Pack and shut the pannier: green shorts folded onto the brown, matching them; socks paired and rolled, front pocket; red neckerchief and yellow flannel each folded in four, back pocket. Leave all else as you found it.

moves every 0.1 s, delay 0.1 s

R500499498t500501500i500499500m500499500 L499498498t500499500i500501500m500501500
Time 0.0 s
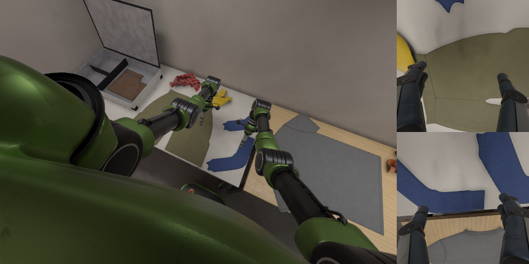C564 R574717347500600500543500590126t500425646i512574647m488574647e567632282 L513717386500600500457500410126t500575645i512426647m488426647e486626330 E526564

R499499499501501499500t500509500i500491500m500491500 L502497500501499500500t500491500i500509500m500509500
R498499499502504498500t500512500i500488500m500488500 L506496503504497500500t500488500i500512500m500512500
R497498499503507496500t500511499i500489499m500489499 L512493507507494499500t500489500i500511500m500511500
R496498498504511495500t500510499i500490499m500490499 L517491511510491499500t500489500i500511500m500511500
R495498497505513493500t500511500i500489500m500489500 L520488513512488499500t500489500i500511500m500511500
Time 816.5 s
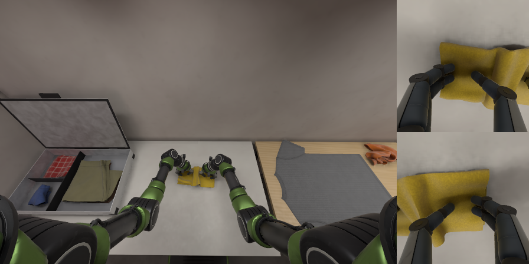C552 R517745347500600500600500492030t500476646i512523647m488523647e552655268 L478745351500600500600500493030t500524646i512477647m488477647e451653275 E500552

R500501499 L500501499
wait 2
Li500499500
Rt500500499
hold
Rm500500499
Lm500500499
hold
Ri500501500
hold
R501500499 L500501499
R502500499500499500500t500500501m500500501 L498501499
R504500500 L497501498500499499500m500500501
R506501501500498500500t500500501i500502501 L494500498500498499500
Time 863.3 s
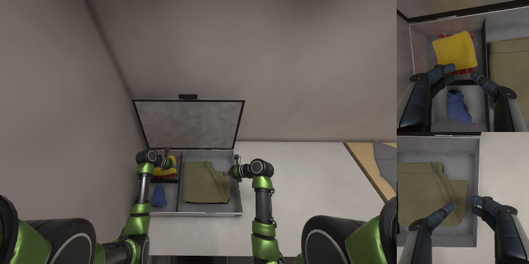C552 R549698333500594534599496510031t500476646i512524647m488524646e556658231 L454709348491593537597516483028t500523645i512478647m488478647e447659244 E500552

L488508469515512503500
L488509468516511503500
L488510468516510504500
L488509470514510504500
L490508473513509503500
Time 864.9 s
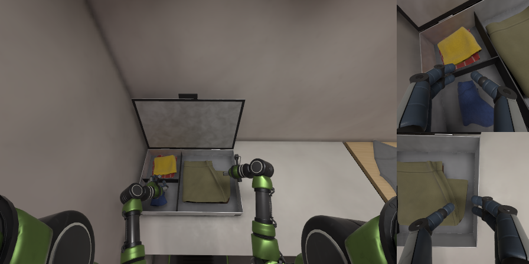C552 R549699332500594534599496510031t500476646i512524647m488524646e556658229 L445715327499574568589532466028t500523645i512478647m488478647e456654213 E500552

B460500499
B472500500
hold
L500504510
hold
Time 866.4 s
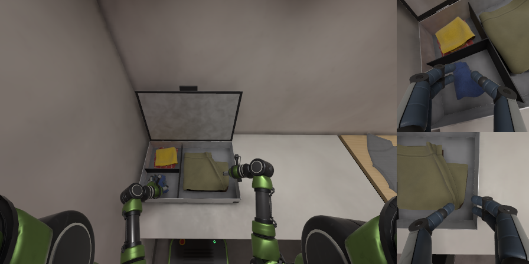C552 R549698333500594534599496510031t500476646i512524647m488524646e556658231 L446715328499574568589532466028t500523645i512478647m488478647e456654214 E500552

R498493502502498501500t500493500i500506500m500506500 L502499497500500500500
R495488510504495501500t500492500i500507500m500507500 L504499497499500500500
R491480519507491502500 L507499496498500500500
R489475526508488502500 L509499495497500500500
R486469530510486503500 L511499493497500500500
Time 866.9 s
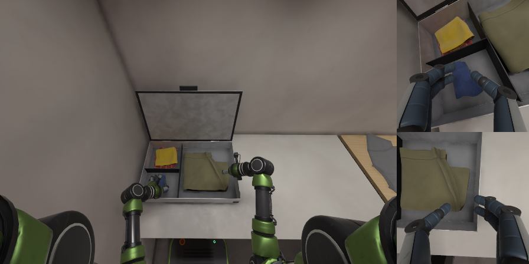C552 R547695337497593538599497515044t500469646i512529647m488529647e556658234 L447715328499574567589532466028t500523645i512478647m488478647e455654215 E500552

R484466533511485503500i500501500m500501500 L512499491497500500500
R483464534512484504500 L512498489497500500500
R483463534512484504500 L511498488497500500500
R482463534512484504500 L511499488497500500500
R482463534512484504500 L510499488496500500500
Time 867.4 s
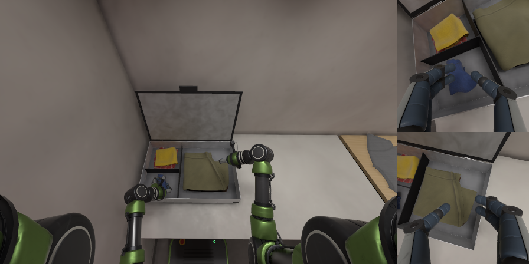C552 R541682350484586549594498535046t500468646i512531647m488531647e557659247 L451715324499577564589530465028t500523645i512478647m488478647e454653211 E500552

R482464534512484504500 L509499487496500500500
R482464534512484504500 L508499487496500500500
R481464534512484504500 L508499486497500500500
R480464534512484504500 L507499486497501500500
R480464534511485503500 L506499485497501499500
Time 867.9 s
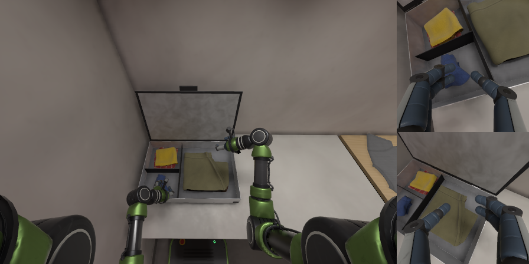C552 R532665366466574558582495556046t500468646i512531647m488531647e559656266 L455715318499580559589528463028t500523645i512478647m488478647e451651207 E500552

R480464534509488503500 L505500484497500499500
R479464534508490502500 L504500483497500500500
R478464534507491502500 L504500483
R477464533507491502500 L504500482498500500500
R478464533506492502500 L504500480498500500500
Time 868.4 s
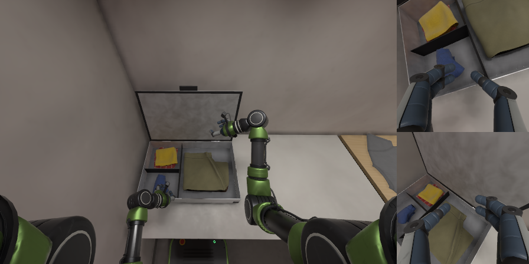C552 R523651380453565559572490568046t500468646i512531647m488531647e558650284 L457715312499583556588527462028t500523645i512478647m488478647e451649202 E500552

R478464533506492502500 L504500479498500500500
R477463533506492502500 L504500478498500500500
R477464533506492502500 L503500478498500500500
R476464533506492502500 L503501477498500500500
R475464533507492502500 L502501477498500500500
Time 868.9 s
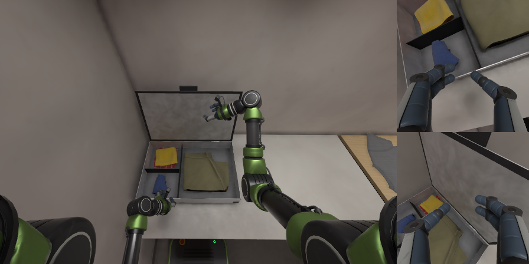C552 R513636394444559558564486575046t500468646i512531647m488531647e556640301 L459715304499584554589525461028t500523645i512478647m488478647e451646195 E500552

R476465532507492502500 L502501476498500500500
R477467530506493502500 L501501478498500500500
R479471526505493502500 L501501479498500500500
R484476521504495502500 L500501483
R488482515503496501500 L500500486499500500500
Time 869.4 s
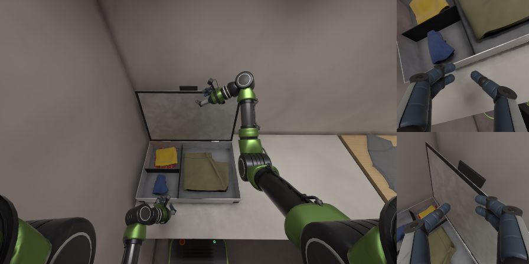C552 R503623407437553556556481581046t500468646i512531647m488531647e553628314 L460716295499586551589524460028t500523645i512478647m488478647e451642189 E500552

R493489508
hold
R499498500501500500500
hold
hold
